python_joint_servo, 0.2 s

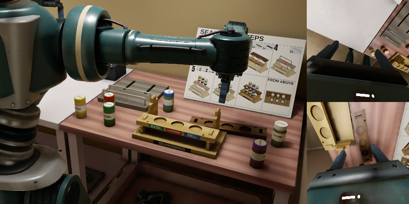R joints 78 97 -83 95 -86 84 97, 330 -560 966, 0 5 -100, 99 -16 -1, 76. L joints 110 28 -94 88 -73 96 -120, 484 111 1119, 0 0 -100, 0 -100 0, 110. Torso joints 421. Base. Camera -719 -487 1446, 88 14 -45, 16 -99 2
right.servo_j([1.360, 1.697, -1.456, 1.657, -1.499, 1.474, 1.687])
right.gripper.move(0.076)
left.servo_j([1.914, 0.493, -1.643, 1.528, -1.273, 1.674, -2.101])
left.gripper.move(0.110)
torso.move(0.421)
base.move(0.000, 0.000, 0.000)

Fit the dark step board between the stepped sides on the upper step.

right.servo_j([1.304, 1.624, -1.492, 1.483, -1.529, 1.401, 1.570])
